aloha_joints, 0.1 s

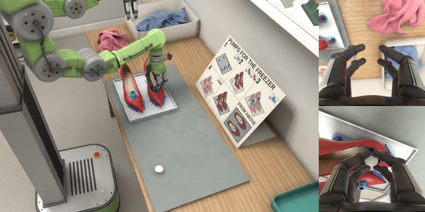R joints -24 1 47 46 142 115 -130, 500 -10 82, -1 0 -100, 45 -89 0, 2, tips 19 -10 145, 18 8 146, -18 10 146, -18 -11 146. L joints 20 -17 80 55 107 163 -5, 463 336 260, 0 0 -100, 4 100 0, 29, tips 18 22 147, 18 -22 147, -18 -22 147, -18 22 146. Torso joints 821. Base. Camera 237 -1043 1041, 18 67 -72, 97 -26 0
[0.347, -0.293, 1.392, 0.959, 1.863, 2.843, -0.091, 0.23, 0.018, 0.022, 0.147, 0.018, -0.022, 0.147, -0.018, -0.022, 0.147, -0.018, 0.022, 0.146, -0.419, 0.018, 0.816, 0.795, 2.483, 1.998, -2.275, 0.01, 0.019, -0.010, 0.145, 0.018, 0.008, 0.146, -0.018, 0.010, 0.146, -0.018, -0.011, 0.146, 0.821, 0.000, 0.000, 0.000]

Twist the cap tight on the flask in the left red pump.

[0.347, -0.292, 1.392, 0.959, 1.863, 2.843, -0.091, 0.23, 0.018, 0.023, 0.147, 0.018, -0.023, 0.147, -0.018, -0.022, 0.147, -0.018, 0.022, 0.146, -0.415, 0.030, 0.761, 0.853, 2.474, 2.019, -1.804, 0.00, 0.019, -0.005, 0.144, 0.018, -0.001, 0.142, -0.018, 0.003, 0.142, -0.018, -0.002, 0.142, 0.821, 0.000, 0.000, 0.000]
